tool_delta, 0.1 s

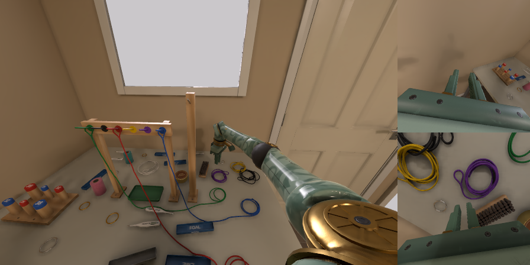R 112 495 634, -2 100 1, -60 -1 -80, 15. L -666 205 -183, -72 42 55, 61 1 79, 24. Base. Head -42 26. Camera 550, 0 44 90, 100 0 0

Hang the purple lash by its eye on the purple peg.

R504501508495489483500 L500500499 B500500500 E500500
